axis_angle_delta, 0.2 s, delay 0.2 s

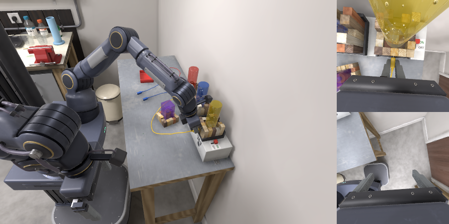R 312 -370 293, 14 0 -99, 0 -100 0, 110. L 612 -24 118, 33 7 -94, 21 -98 0, 12. Base. Camera 452 -573 754, 5 72 -70, 100 -3 4

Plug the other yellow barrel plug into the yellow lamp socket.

right position: 0.0 0.0 0.0
left position: 1.1 0.3 0.0; rotation: -0.26 -0.94 -0.20 0.8; gripper: 0.0
base: 0.0 0.0 0.0
